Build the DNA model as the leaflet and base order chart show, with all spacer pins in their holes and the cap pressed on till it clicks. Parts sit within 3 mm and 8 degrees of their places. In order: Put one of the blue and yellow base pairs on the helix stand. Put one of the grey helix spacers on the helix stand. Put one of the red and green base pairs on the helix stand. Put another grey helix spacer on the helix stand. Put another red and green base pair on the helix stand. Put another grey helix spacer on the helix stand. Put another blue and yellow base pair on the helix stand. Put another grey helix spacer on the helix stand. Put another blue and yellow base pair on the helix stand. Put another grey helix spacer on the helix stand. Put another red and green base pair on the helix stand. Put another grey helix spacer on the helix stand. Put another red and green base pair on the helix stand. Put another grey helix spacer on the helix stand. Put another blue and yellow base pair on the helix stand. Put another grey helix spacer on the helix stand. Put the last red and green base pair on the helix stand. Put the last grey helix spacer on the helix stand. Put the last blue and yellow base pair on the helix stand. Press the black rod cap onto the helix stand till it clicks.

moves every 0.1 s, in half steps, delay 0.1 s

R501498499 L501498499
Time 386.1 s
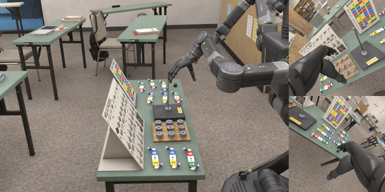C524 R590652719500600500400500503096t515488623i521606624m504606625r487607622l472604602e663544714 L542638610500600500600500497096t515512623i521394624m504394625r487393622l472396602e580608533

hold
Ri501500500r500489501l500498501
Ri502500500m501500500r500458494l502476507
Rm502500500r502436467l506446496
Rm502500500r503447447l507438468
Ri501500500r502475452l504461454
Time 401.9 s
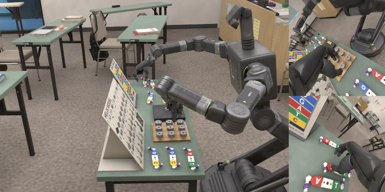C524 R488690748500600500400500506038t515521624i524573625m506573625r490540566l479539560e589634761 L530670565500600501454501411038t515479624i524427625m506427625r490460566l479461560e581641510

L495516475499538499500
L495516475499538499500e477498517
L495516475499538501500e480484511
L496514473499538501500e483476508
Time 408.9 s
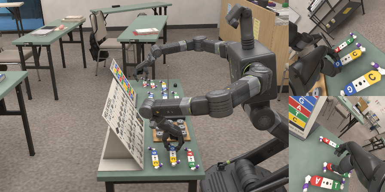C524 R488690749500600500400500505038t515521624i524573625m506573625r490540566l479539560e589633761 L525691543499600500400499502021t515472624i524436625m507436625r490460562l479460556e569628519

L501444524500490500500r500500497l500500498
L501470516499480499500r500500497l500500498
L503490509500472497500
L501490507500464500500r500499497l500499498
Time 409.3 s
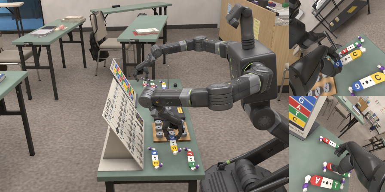C524 R488691749500600499400500506038t515521624i524573625m506573625r490540566l479539560e589633761 L525683547500600500401500490021t515472624i524437625m506436625r490460559l479460554e568623519

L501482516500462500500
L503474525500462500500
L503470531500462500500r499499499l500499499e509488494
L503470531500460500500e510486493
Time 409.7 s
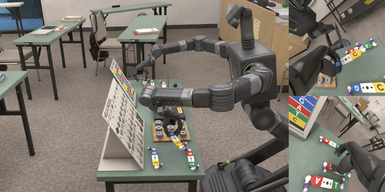C524 R488691749500600500400500505038t515521624i524573625m506573625r490540566l479539560e589633761 L525679552500600499407500463021t515472624i524437625m506436625r490459557l479459552e570622518

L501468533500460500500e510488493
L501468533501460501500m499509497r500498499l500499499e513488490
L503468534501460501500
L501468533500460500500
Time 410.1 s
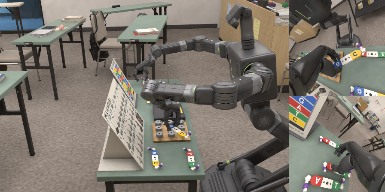C524 R488691749500600499400500505038t515521624i524573625m506573625r490540566l479539560e589633761 L525674558500600499420499440021t515472624i524437625m506436625r490457556l478458551e572619516

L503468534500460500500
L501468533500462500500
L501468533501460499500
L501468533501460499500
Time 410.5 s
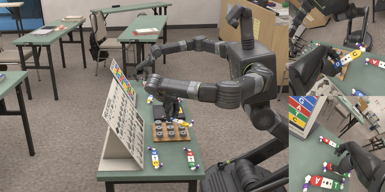C524 R488690749500600499400500506038t515521624i524573625m506573625r490540566l479539560e589633761 L525667566501600499443500418021t515472624i524436625m506436625r490457556l478458551e575617513

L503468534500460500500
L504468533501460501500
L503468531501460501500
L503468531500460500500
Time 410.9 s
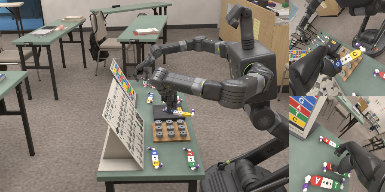C524 R488691749500600499400500506038t515521624i524573625m506573625r490540566l479539560e589633761 L526660573501600499469500405021t515472624i524436625m506436625r490457556l478458551e579616511

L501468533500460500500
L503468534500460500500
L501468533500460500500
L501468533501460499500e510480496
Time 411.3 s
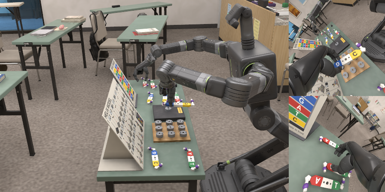C524 R488691749500600499400500506038t515521624i524573625m506573625r490540566l479539560e589633761 L526654581501600499498499400021t515472624i524436625m506436625r490457556l478458551e582613510

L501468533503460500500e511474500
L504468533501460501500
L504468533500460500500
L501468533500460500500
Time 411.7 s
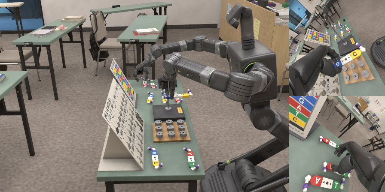C524 R488691749500600499400500505038t515521624i524573625m506573625r490540566l479539560e589633761 L526648587502600500524500403021t515472624i524436625m506436625r490457556l478458551e583609510

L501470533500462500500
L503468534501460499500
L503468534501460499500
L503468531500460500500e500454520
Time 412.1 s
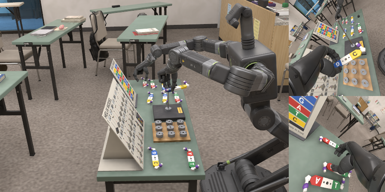C524 R488691749500600499400500506038t515521624i524573625m506573625r490540566l479539560e589633761 L526642594502600501551500414021t515472624i524436625m506436625r490457556l478458551e584603511

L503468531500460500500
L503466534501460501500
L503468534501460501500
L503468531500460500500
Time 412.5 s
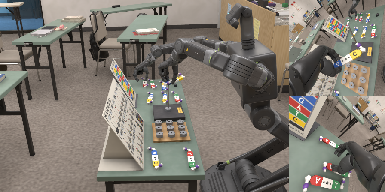C524 R488691749500600499400500506038t515521624i524573625m506573625r490540566l479539560e589633761 L526635602501600502576500434021t515472624i524436625m506436625r490457556l478458551e583592517

L503468531500460500500
L501468533500460500500
L503468534501460499500e497444551
L503468531501460499500
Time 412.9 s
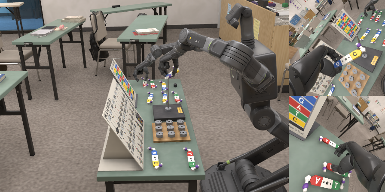C524 R488691749500600499400500506038t515521624i524573625m506573625r490540566l479539560e589633761 L526630608501600502590500455021t515472624i524436625m506436625r490457556l478458551e582584523

L503474525501460501500i498511496
L503480517500460500500
L503486511500462500500
L503488509500464500500e487484535
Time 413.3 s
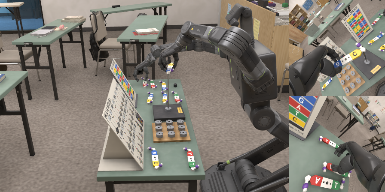C524 R488691749500600499400500506038t515521624i524573625m506573625r490540566l479539560e589634761 L526625614501600503599500483021t515472624i524437625m506436625r490457556l478458551e582574534

L501488513500470500500e480494531
L501484521500478500500e480494534
L502474548e481482552
L504470572e481476569
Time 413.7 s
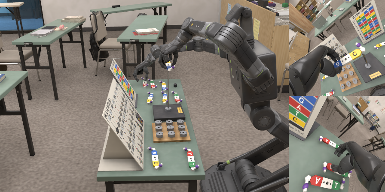C524 R488691749500600500400500505038t515521624i524573625m506573625r490540566l479539560e589634761 L526622618500600503600500503021t515472624i524437625m506436625r490457556l478458551e579571541

L504484575e481480569
L504506561e483492556
L501522533e486500531
L501526510
